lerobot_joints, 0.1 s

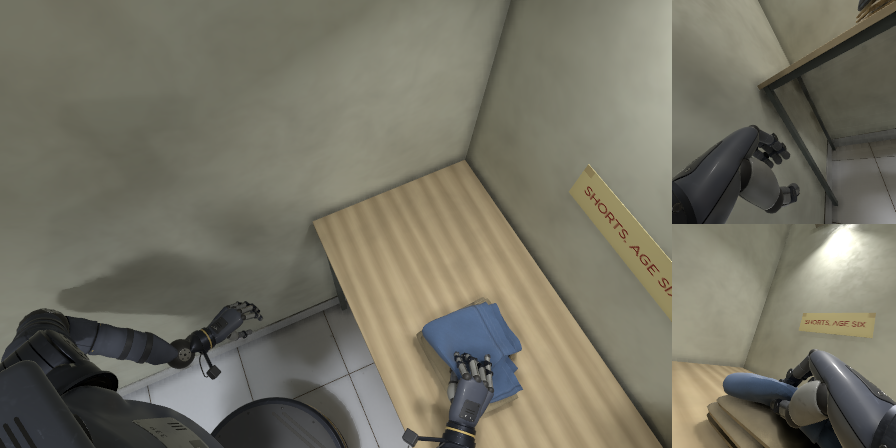R joints -7 38 -15 92 14 17 40, 546 -268 876, 69 47 -55, 64 -6 76, 3, tips 17 33 125, 22 50 126, 6 51 125, -13 48 122, -28 88 110. L joints -8 49 -61 91 -80 -40 140, 340 243 662, 41 -19 -89, -91 0 -41, 36, tips 15 -21 124, 21 -72 126, 4 -72 125, -13 -73 122, -28 -75 109. Torso joints 753. Base. Camera 287 -238 1916, 32 34 -89, 60 -79 -9
{"right_j1.pos": -6.7, "right_j2.pos": 38.4, "right_j3.pos": -15.4, "right_j4.pos": 92.2, "right_j5.pos": 14.3, "right_j6.pos": 16.7, "right_j7.pos": 40.4, "right_grip.pos": 3, "right_thumb_x.pos": 16.6, "right_thumb_y.pos": 32.8, "right_thumb_z.pos": 124.9, "right_index_x.pos": 21.8, "right_index_y.pos": 50.3, "right_index_z.pos": 125.7, "right_middle_x.pos": 5.9, "right_middle_y.pos": 50.5, "right_middle_z.pos": 125.4, "right_ring_x.pos": -12.7, "right_ring_y.pos": 48.1, "right_ring_z.pos": 121.9, "right_little_x.pos": -28.2, "right_little_y.pos": 88.1, "right_little_z.pos": 109.6, "left_j1.pos": -8.2, "left_j2.pos": 48.9, "left_j3.pos": -60.6, "left_j4.pos": 90.9, "left_j5.pos": -79.9, "left_j6.pos": -40.1, "left_j7.pos": 139.8, "left_grip.pos": 37, "left_thumb_x.pos": 15.0, "left_thumb_y.pos": -21.4, "left_thumb_z.pos": 124.4, "left_index_x.pos": 21.4, "left_index_y.pos": -71.9, "left_index_z.pos": 125.5, "left_middle_x.pos": 4.1, "left_middle_y.pos": -72.4, "left_middle_z.pos": 124.9, "left_ring_x.pos": -12.8, "left_ring_y.pos": -72.7, "left_ring_z.pos": 121.7, "left_little_x.pos": -27.7, "left_little_y.pos": -74.8, "left_little_z.pos": 108.9, "t1.pos": 753.0, "forward.pos": 0.0, "left.pos": 0.0, "turn_left.pos": 0.0}

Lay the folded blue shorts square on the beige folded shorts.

{"right_j1.pos": -5.4, "right_j2.pos": 40.4, "right_j3.pos": -17.6, "right_j4.pos": 90.7, "right_j5.pos": 14.3, "right_j6.pos": 19.1, "right_j7.pos": 41.9, "right_grip.pos": 0, "right_thumb_x.pos": 19.9, "right_thumb_y.pos": 70.7, "right_thumb_z.pos": 106.5, "right_index_x.pos": 18.3, "right_index_y.pos": 28.8, "right_index_z.pos": 115.0, "right_middle_x.pos": 5.1, "right_middle_y.pos": 40.4, "right_middle_z.pos": 119.8, "right_ring_x.pos": -12.4, "right_ring_y.pos": 47.1, "right_ring_z.pos": 121.7, "right_little_x.pos": -27.8, "right_little_y.pos": 88.6, "right_little_z.pos": 109.7, "left_j1.pos": -8.2, "left_j2.pos": 48.8, "left_j3.pos": -60.6, "left_j4.pos": 90.9, "left_j5.pos": -79.8, "left_j6.pos": -40.1, "left_j7.pos": 139.7, "left_grip.pos": 37, "left_thumb_x.pos": 15.2, "left_thumb_y.pos": -20.8, "left_thumb_z.pos": 124.4, "left_index_x.pos": 21.4, "left_index_y.pos": -72.5, "left_index_z.pos": 125.3, "left_middle_x.pos": 4.3, "left_middle_y.pos": -73.2, "left_middle_z.pos": 125.6, "left_ring_x.pos": -12.8, "left_ring_y.pos": -72.8, "left_ring_z.pos": 121.8, "left_little_x.pos": -27.7, "left_little_y.pos": -74.9, "left_little_z.pos": 108.8, "t1.pos": 753.1, "forward.pos": -0.2, "left.pos": 0.0, "turn_left.pos": 0.0}
